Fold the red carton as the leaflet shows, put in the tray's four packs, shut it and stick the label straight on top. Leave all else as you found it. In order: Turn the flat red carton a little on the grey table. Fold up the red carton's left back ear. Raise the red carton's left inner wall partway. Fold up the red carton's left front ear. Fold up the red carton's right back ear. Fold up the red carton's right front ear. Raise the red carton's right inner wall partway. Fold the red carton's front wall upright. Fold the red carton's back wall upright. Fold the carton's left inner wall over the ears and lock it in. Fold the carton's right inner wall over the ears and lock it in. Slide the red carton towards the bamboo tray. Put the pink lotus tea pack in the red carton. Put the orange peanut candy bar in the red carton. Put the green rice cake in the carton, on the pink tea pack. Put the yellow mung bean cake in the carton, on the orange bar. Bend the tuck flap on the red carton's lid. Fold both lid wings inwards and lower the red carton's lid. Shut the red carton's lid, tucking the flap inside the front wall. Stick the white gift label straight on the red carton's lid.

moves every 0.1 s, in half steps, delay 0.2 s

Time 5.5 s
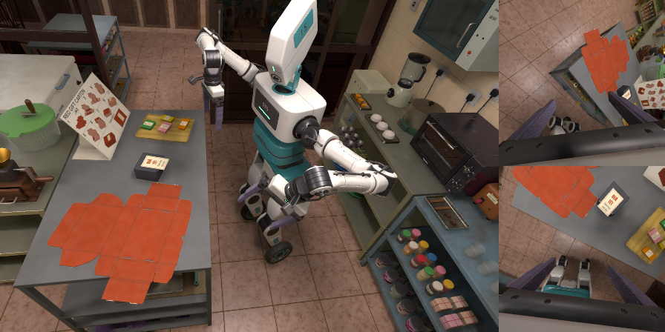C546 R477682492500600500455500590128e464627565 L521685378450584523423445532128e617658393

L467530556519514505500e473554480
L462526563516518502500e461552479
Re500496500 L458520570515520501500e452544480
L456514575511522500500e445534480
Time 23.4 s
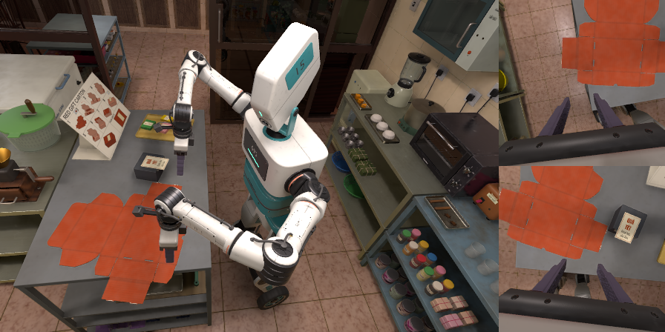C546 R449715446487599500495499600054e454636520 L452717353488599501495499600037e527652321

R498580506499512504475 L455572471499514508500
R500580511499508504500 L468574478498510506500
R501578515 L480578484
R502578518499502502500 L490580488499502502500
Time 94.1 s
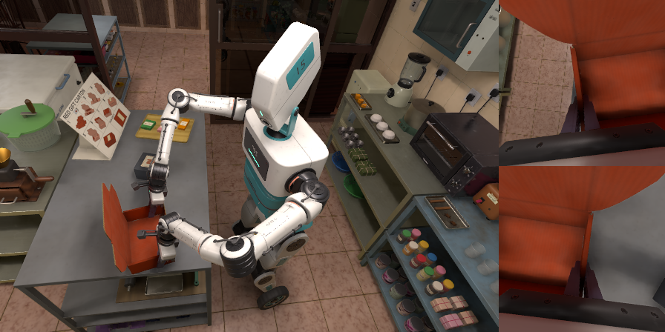C546 R415766423475596490463500593009e442664495 L438766368476597490463500593009e508671333

hold
hold
hold
hold
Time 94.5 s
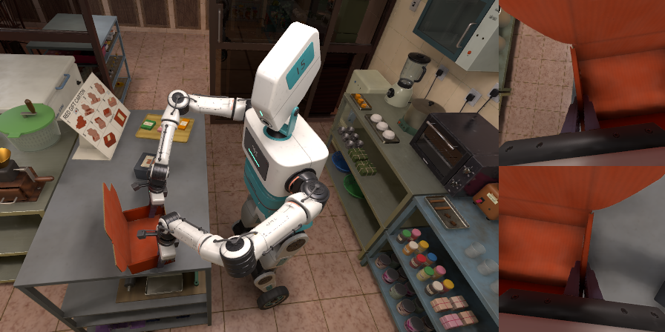C546 R416767424475596490463500593009e442666495 L438766368476597490463500593009e508671333

R504510518501496498500 L508502520500496500500
R506502536501492498500 L517502540500492500500
R507500551501488498500e499498525 L528500559500488500500e482490521
R507498556501484498500 L533500567500486500500
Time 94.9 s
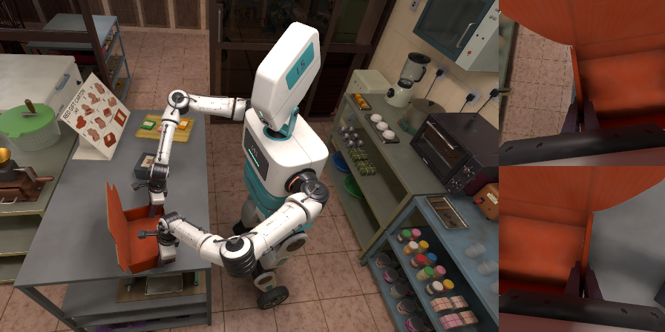C546 R416767427476596489461500592009e442665499 L439767372476597490461500592009e507671334

R510498561501484498500 L536500572500484500500
R510500561501484498500e513514577 L537500575500484500500
R508500560500484500500 L536500577500484500500
R508500560500484500500 L535500579500484500500e468504546
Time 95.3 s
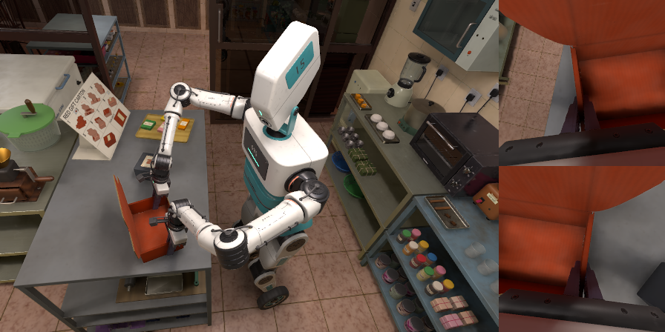C546 R418767440477597487450500587009e444665513 L447766387478597487450500587009e502670340

R507498558502484501500 L536500577500484500500e468502552
R508500554500484500500e522506557 L534502572500484500500e471508551
R506502543501488498500e520516550 L526502558500488500500e479506541
R504500529501492498500e516514538 L517500540500492500500
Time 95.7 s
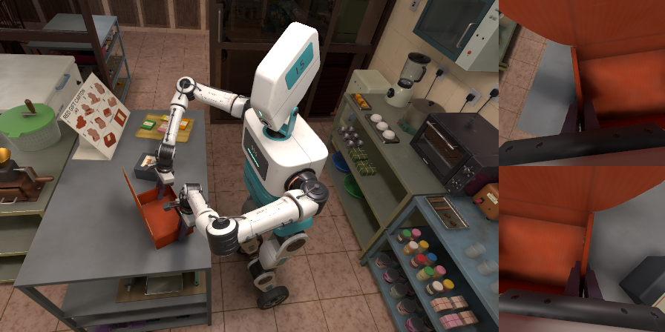C546 R419767451478596485441500581009e449665528 L454766402479597485441500581009e496671351

R505498521501494498500 L513500530500494500500
R504500518500494500500 L510502525500494500500
L507502515
R501500503
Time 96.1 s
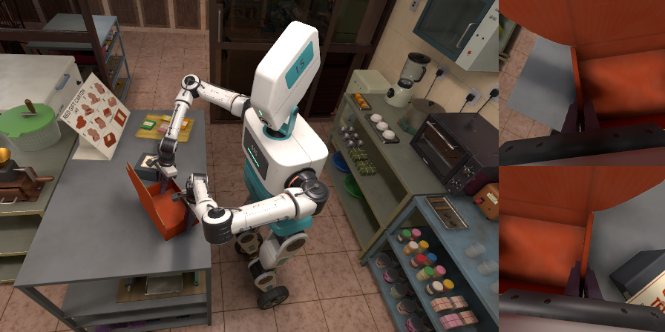C546 R420767458480596483436500577009e452667534 L458767412480597483436500577009e493672357

hold
hold
R502500501500500500521 L500500500500500500521
hold
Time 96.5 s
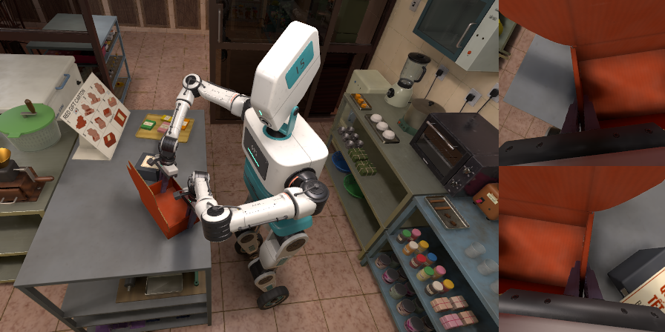C546 R420767458480596483436500577009e452667534 L458767412480597483436500576009e493672358

R500500500
hold
hold
hold
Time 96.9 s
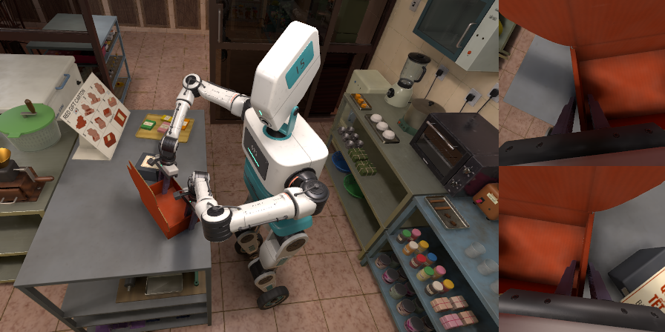C546 R420767458480596483436500577030e452667534 L458766412480597483436500576030e493672358

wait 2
R503478503 L503478503
R508438507 L508438507
R516410510 L514412507
R522406510501502498500 L518408502
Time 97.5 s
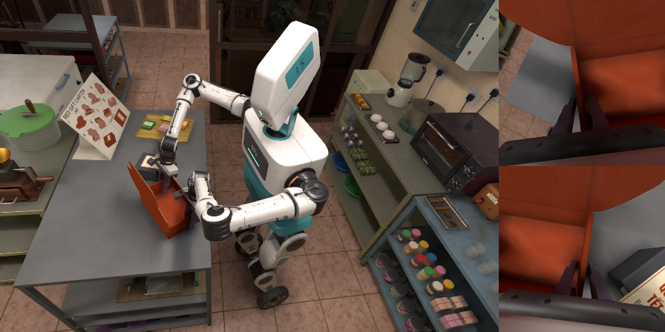C546 R421763459480597483436500577030e453665537 L459763413480597483436500576030e493669357

R532416505504506495500e515468516 L524420487501502496500
R544428501505510491500e508464501 L531436468502506494500e527458454
R557438495509514488500 L537452450505508493500e540466438
R571448492509518486500 L543466435505510493500e551478423
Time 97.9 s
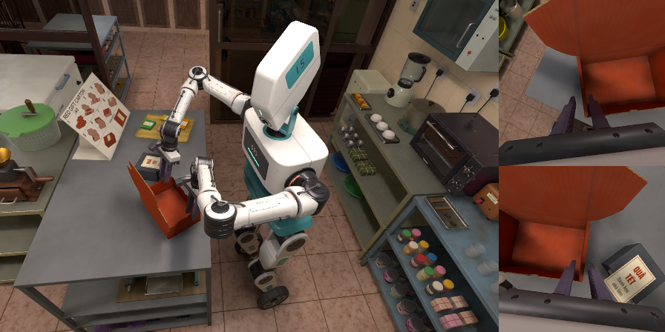C546 R428742461482597485439501579030e457658541 L464743410481597485437500578030e497659350

R580456491510520484500 L549476422503512491500e562488416
R583460489511520483500 L551478418503512491500e574490414
R583460488511520483500 L551478418505512491500
R583460488509522482500 L551478418504510489500
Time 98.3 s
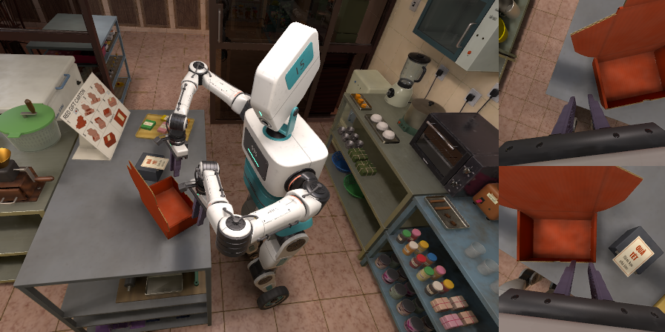C546 R442732459490599493449501586030e456652537 L473737397485598489443500582030e511655332

R565470491507518486500 L551478418504510489500
R529486496 L550478420503512491500
R507498498 L550480420503512491500
L551480418503512491500e602504460
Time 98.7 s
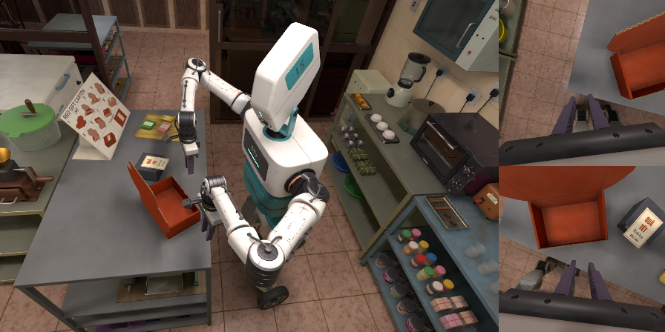C546 R458725457500600500462500592030e454647531 L486731377492600495452500588030e532656317

L551478418504512489500
L551478418504512489500
L538482437503508492500
L519492471501504496500
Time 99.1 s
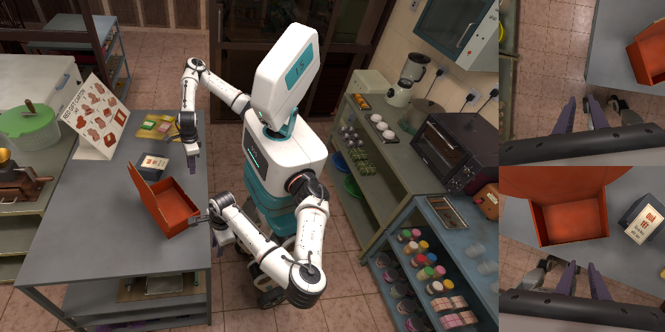C546 R458725457500600500462500592030e454647531 L496727361498600499459500591030e554659309

hold
hold
hold
hold
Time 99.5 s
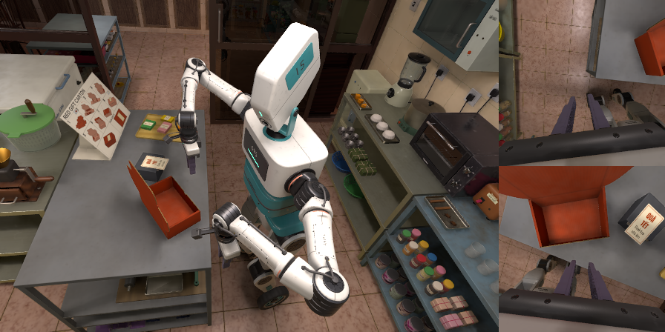C546 R457725457500600500462500592030e454647531 L499725355500600500462499592030e559660309

hold
L502498501
L502496501
hold
hold
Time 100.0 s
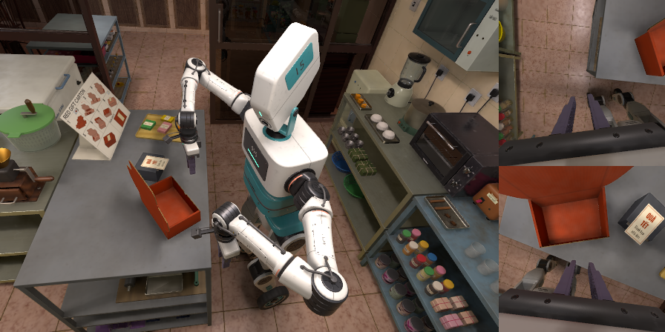C546 R457725457500600500462500592030e454647531 L500725355500600500462500592030e559660309

hold
B500500501
B500500506
B500500513
B500500521
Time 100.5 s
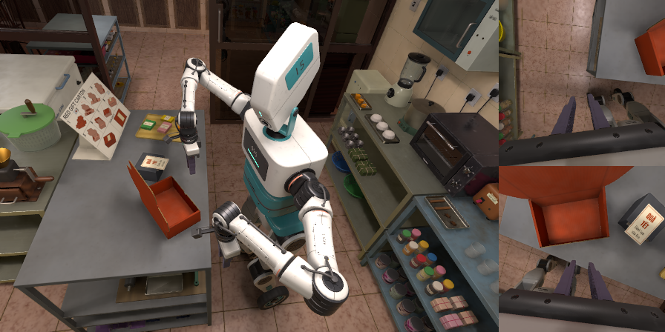C546 R457725456500600500461500592030e454647531 L500725355500600500461500592030e560660309

B500500529
B500500537
L503500499 B500500544
B500500550
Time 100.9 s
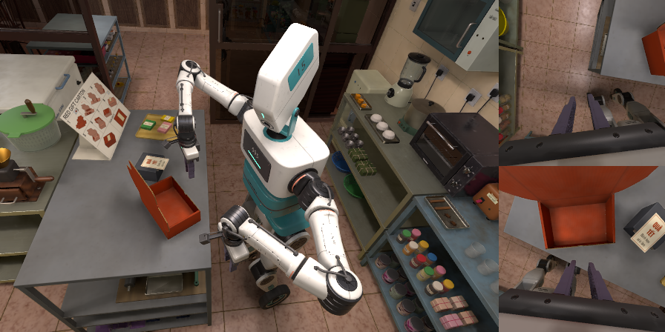C546 R457725448500600500453500588030e447647522 L508725351500600500454500589030e571660310

R501500498 B500500556
B500500562
B500500567
B500500571
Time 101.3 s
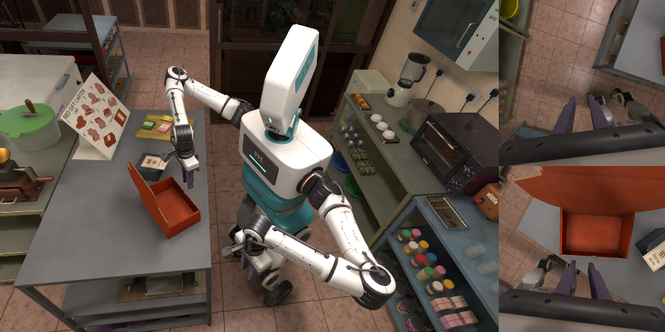C546 R458725429500600500437500578030e436647502 L528725343500600500437500578030e594660314

B500500575
B500500578
B500500580
L502500501 B500500582
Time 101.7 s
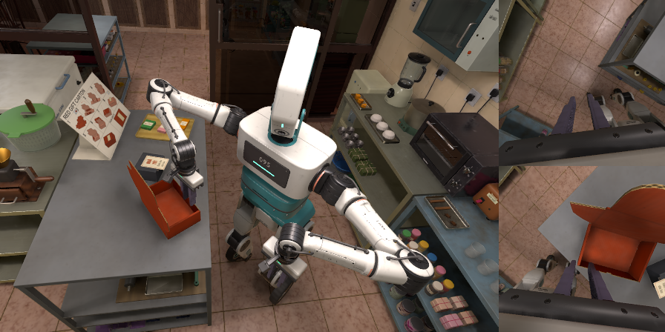C546 R464725410500600500423500564030e426647474 L549725340500600500423500564030e623660327

B500500583
B500500582
B500500581
B500500580
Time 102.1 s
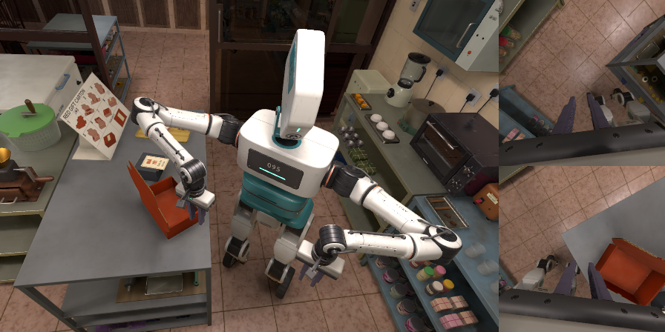C546 R475725388500600500409500542030e423647441 L575725342500600500409500542030e650660348

B500500577
B500500574
B500500570
B500500566
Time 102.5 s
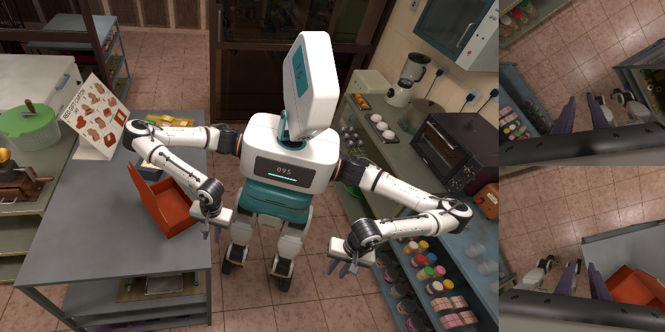C546 R493725370500600500401500517030e428647410 L602725351500600500401500517030e671660373

B500500561
L498500499 B500500555
B500500548
B500500542
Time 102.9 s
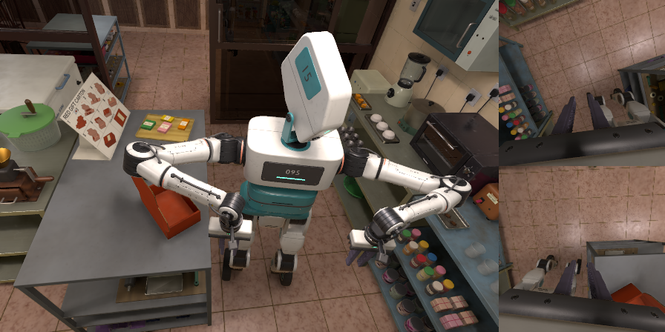C546 R506725361500600500400500501030e437647387 L616725360500600500400500501030e682660396

B500500535
B500500527
R498500499 B500500520
B500500512
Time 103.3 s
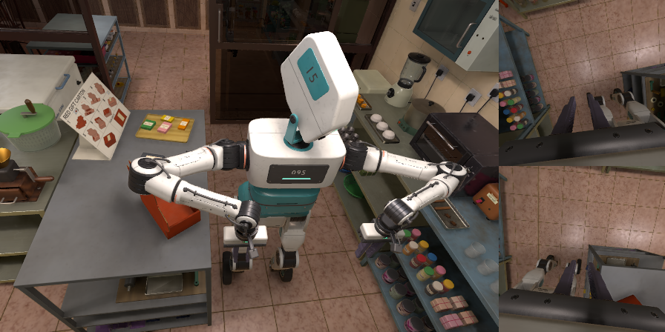C546 R516725356500600500401500490030e444647374 L625725367500600500400500490030e687660411

L499500497 B499500504
B493500500
B483500500
R499498504 B471500500
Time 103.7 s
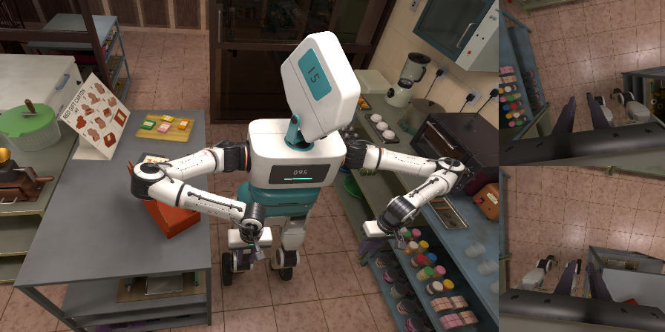C546 R517725356500600500401500488030e445647373 L627725369500600500401500488030e687660414

B460500500
B451500500
B445500500
B439500499
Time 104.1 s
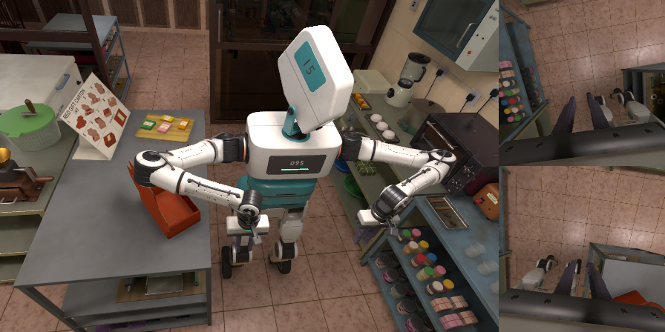C546 R515725372500600500401500488030e443647390 L625725386500600500401500488030e685660430

B436500499
B435500500
B436500500
B438500500
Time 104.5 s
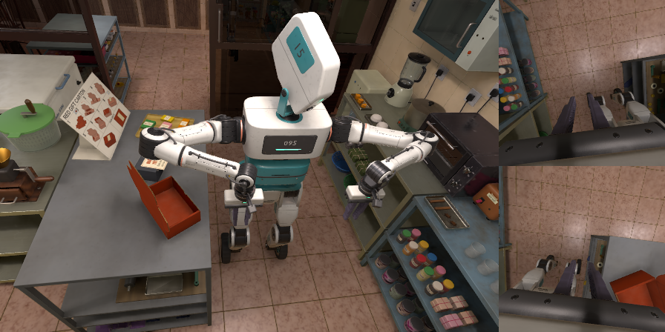C546 R511725404500600500401500488030e439647417 L621725417500600500401500488030e682660457

B443500499
B450500499
B459500500
B469500500
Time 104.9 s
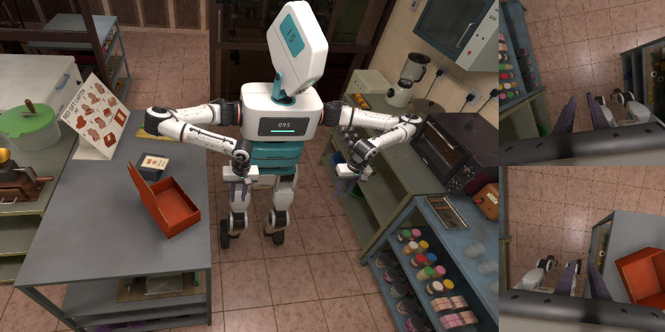C546 R508725428500600500401500488030e436647443 L618725441500600500401500488030e679660482

B480500500
B491500500
B498500496
L501502498 B501500489
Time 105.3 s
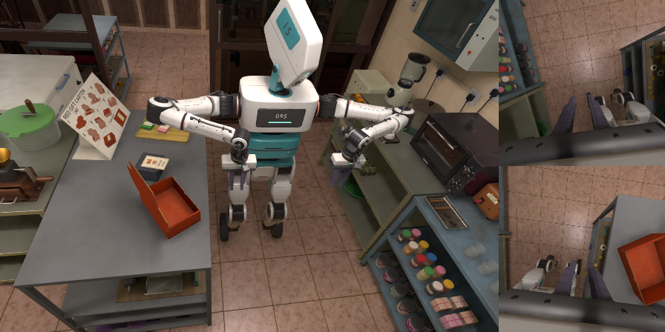C546 R507725435500600500401500488030e435647452 L617725448500600500401500488030e678660492

B501500479
L497500501 B500500469
B499500460
B499500452
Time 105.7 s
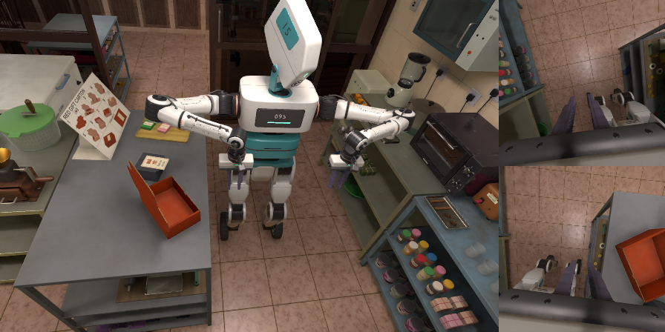C546 R501725438500600500400500496030e431647458 L611725442500600500400500496030e675660484

R497500501 B499500445
B500500439
L498500499 B500500433
B500500427
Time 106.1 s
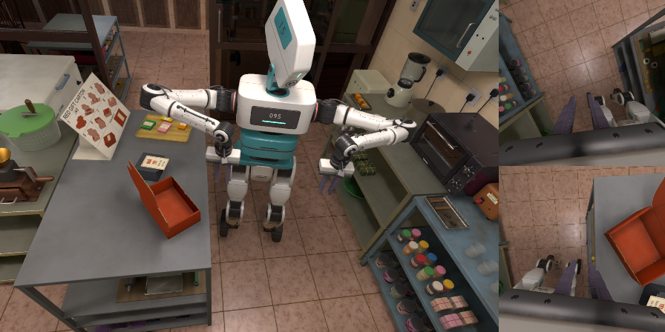C546 R486725447500600500401500513030e421647479 L595725432500600500401500513030e667660463

B500500424
B500500421
B500500420
B500500420
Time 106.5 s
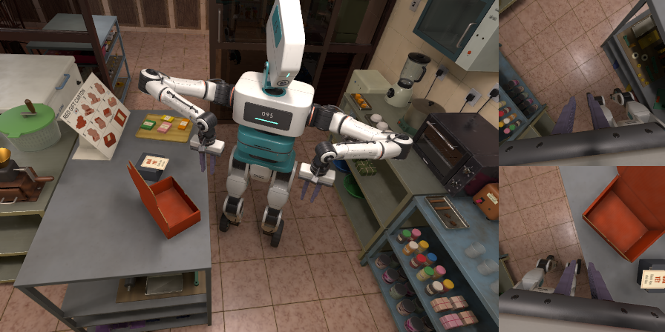C546 R471725460500600500406500533030e414647508 L575725424500600500406500533030e649659437

B500500421
B500500423
B500500426
B500500431
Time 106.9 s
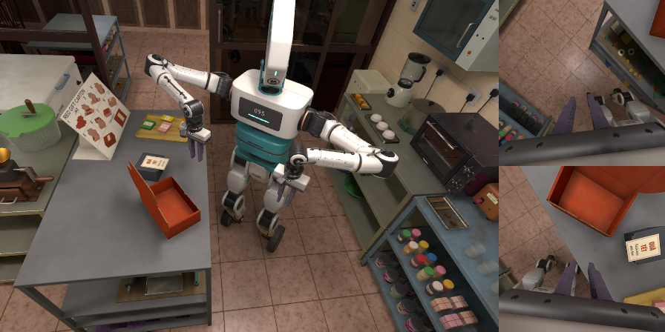C546 R458725480500600500416500555030e414647540 L550725420500600500416500555030e625659414

B500500436
B500500442
B500500449
B500500458
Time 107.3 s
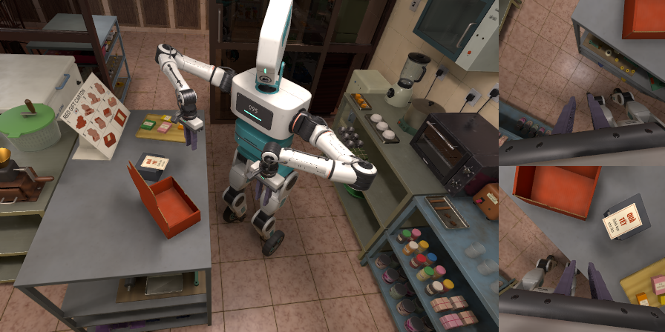C546 R451725498500600500429500570030e419647566 L529725421500600500429500570030e601659400

L501500498 B500500466
R501500498 B500500475
L503500499 B500500485
R501500498 B500500494
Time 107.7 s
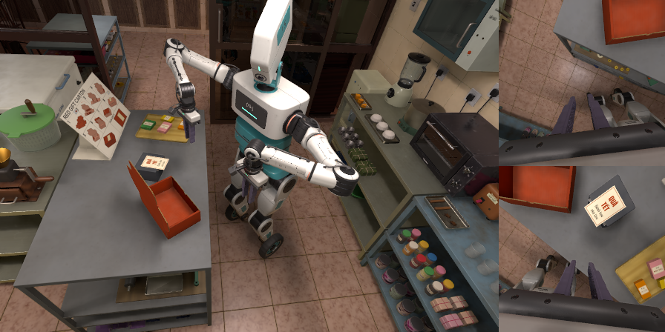C546 R448725508500600500437500577030e424647579 L518725423500600500437500578030e588660395

hold
hold
hold
hold
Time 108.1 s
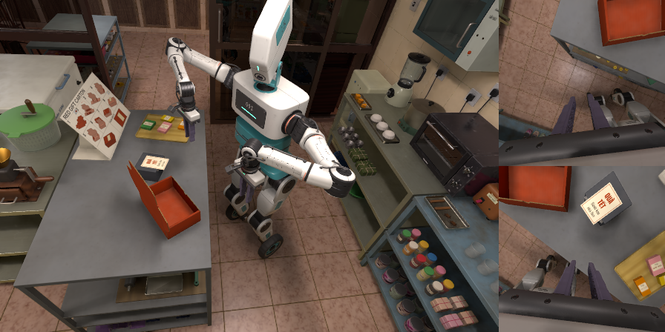C546 R448725509500600500438500578030e425647580 L517725423500600500438500578030e587660394

R469522540497488501535
R438546582494478504500
R428554599492474504500
R429550598494474504500
R429546598496474505500
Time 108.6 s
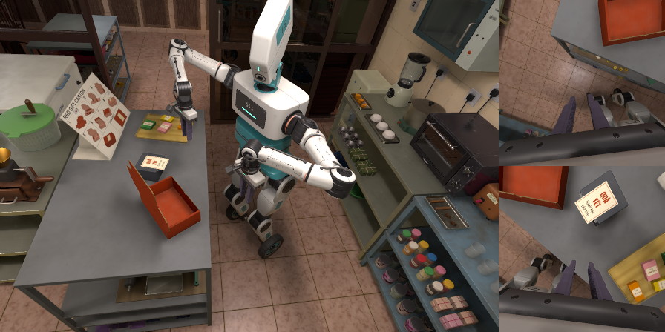C546 R438733523499600496428502569030e429658600 L517725423500600500438500578030e587660395

R425542601495472507500
R423538602495472507500
R423534602495474507500
R423532602494474506500e573546550
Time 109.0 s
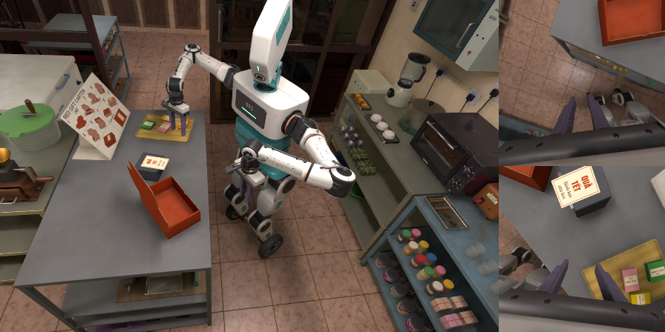C546 R422742545497600491415502553065e446672623 L517725423500600500438500578030e587660394

R423532602494474504500e561542537
R425530596495474507500
R433528586495478507500
R452524561499484504500
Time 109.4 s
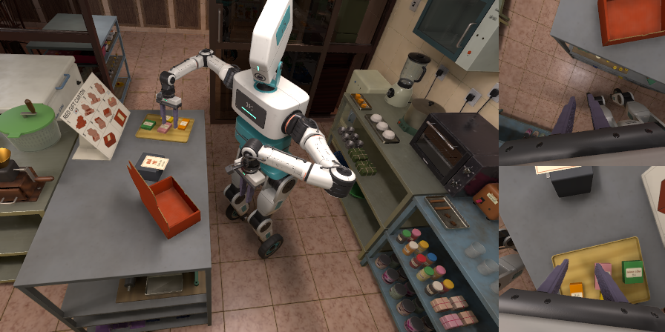C546 R408748564496599486407502538065e460680632 L517725423500600500438500578030e587660394

R470520536499490504500
R486516514
R495512502
R498508499
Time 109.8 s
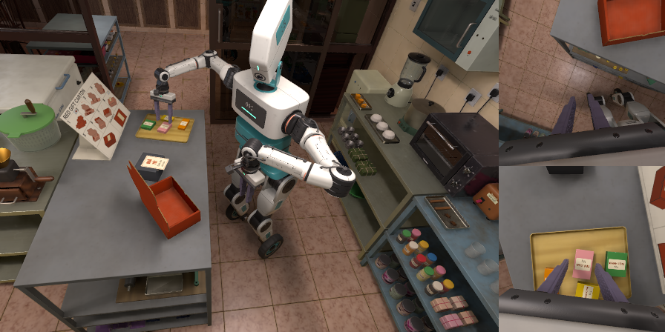C546 R399754576496598483404501527065e462681633 L517725423500600500438500578030e587660394

hold
hold
hold
hold
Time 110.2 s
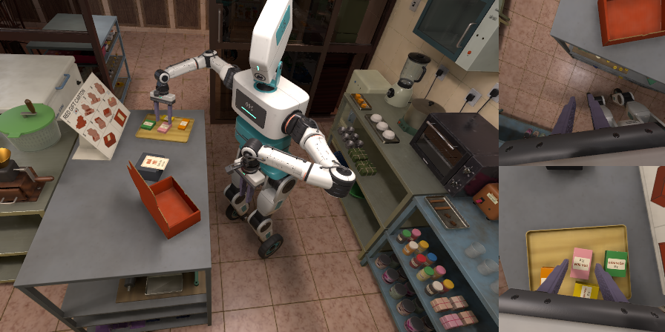C546 R399755576495598483404500527065e462680633 L517725423500600500438500578030e587660394

hold
R501498498
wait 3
R499520496
R498538493
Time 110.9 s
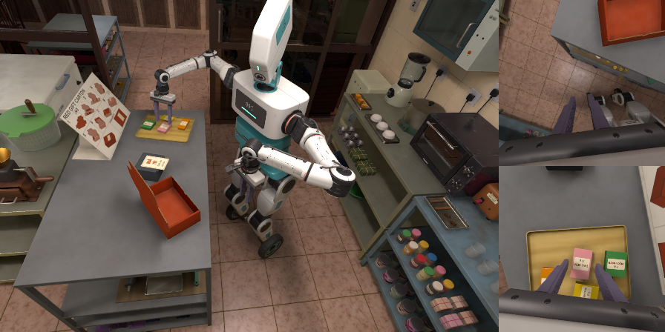C546 R399755576495598483404500527065e462680633 L517725423500600500438500578030e587660394

R498540495
R499532497
R501528498
R500526500e491488497
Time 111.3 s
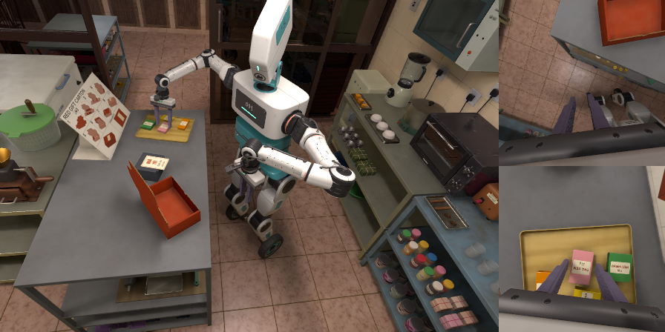C546 R398763574495598483404500527065e459679631 L517725423500600500438500578030e587660394

R501516503
hold
hold
hold
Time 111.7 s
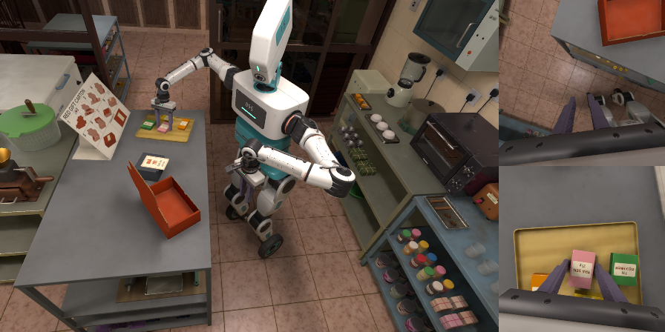C546 R399766575495598483404500527065e458677631 L517725423500600500438500578030e587660394

R500500500500500500497
R500500500500500500496
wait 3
R500500500500500500497
hold
